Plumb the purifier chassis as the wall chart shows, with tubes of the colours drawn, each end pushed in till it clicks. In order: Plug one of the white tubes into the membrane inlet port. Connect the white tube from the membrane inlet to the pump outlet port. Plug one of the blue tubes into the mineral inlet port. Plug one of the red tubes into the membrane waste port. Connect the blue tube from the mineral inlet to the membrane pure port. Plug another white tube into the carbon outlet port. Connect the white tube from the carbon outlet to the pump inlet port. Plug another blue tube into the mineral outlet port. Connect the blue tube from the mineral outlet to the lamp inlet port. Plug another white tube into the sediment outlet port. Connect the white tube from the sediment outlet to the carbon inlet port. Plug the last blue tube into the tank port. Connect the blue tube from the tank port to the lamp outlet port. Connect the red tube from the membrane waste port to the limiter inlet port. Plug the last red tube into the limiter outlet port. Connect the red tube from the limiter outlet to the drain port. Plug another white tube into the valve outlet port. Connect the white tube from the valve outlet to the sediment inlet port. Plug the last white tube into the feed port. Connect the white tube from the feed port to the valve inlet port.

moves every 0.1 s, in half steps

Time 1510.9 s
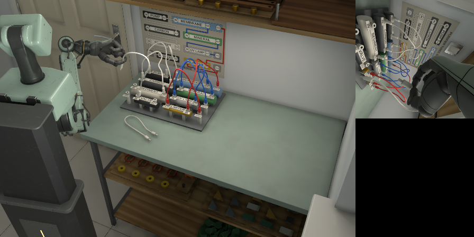C540 R430734630580531449554500584000t525545630i528563631m508554576r486552567e378769570

hold
hold
hold
hold
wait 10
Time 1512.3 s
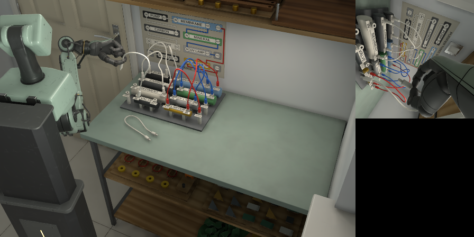C540 R430734630580531449554500584000t524545630i528563631m508554576r486552567e378769570

hold
hold
hold
hold
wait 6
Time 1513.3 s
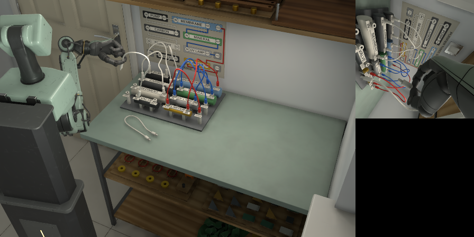C540 R430734630580531449554500584000t524545630i528563631m508554576r486552567e378769570

hold
hold
hold
hold
